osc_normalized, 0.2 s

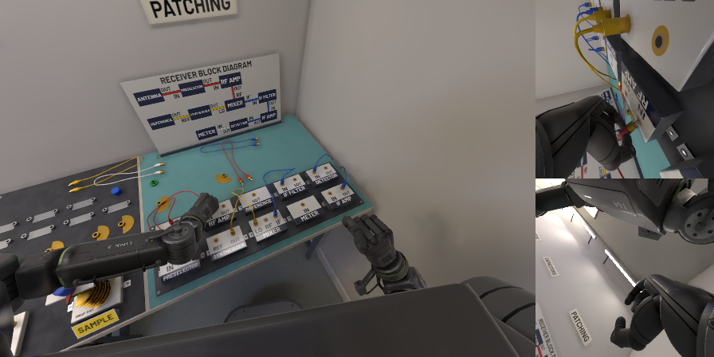R 277 -187 1086, 91 42 8, -24 35 91, 12, tips 14 22 90, 14 57 91, 5 36 63, -8 34 55, -18 33 50. L 465 152 900, 70 42 -57, -51 86 0, 1, tips 14 -29 90, 16 -47 91, 6 -38 53, -9 -36 47, -18 -35 43. Base. Head -8 53. Camera 124 -10 1450, 59 -9 -80, -14 -99 0

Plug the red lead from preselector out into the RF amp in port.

[0.000, 0.000, 0.000, 0.000, 0.000, 0.000, 0.70, 0.000, 0.000, 0.000, 0.000, 0.000, 0.000, 0.000, 0.000, 0.000, 0.000, 0.000, 0.000, 0.000, 0.000, 0.000, -0.021, 0.001, -0.002, 0.000, 0.000, 0.000, 1.00, 0.000, 0.000, 0.000, 0.000, 0.000, 0.000, 0.000, 0.000, 0.000, 0.000, 0.000, 0.000, 0.000, 0.000, 0.000, 0.000, 0.000, 0.000, 0.000, 0.000]
